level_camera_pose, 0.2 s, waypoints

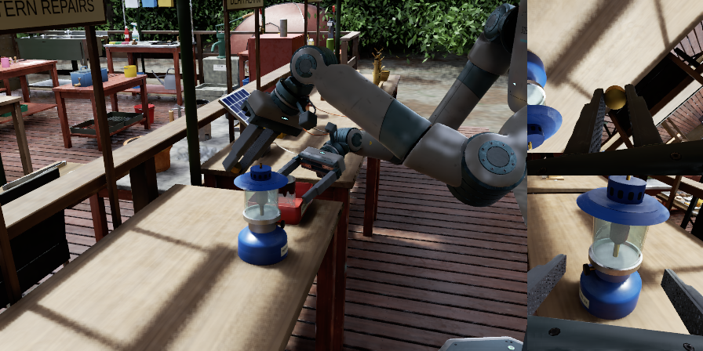R 56 489 1184, -70 34 -63, -67 1 74, 126. L -63 326 933, -59 79 19, -71 -39 -59, 27. Base. Camera 1442, -1 35 94, 100 2 0
R514622546430534437433501574126 L484582483441579519429461441027 B500500500

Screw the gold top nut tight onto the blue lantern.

R511624544 L485582487446582518427464442000
